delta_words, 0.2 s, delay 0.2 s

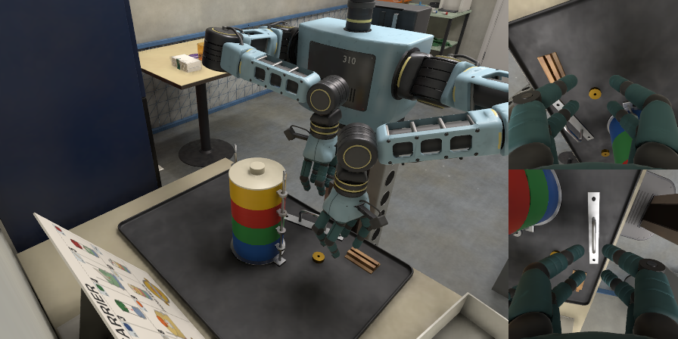R 148 487 686, 0 100 1, 50 -1 86, 20, tips 18 -18 131, 19 18 131, -19 18 131, -19 -18 131. L 175 521 530, 0 100 0, -88 0 -47, 36, tips 18 26 131, 19 -26 131, -19 -26 132, -19 26 131. Base. Camera 629, 0 55 84, 100 0 0

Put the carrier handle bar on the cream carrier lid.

R right 1 down 72 away 1 tipaway 0 open 1i500500500m500500500r500500500 L down 3 tipaway 0 open 1t500500500i500500500m500500500r500500500 B500500500
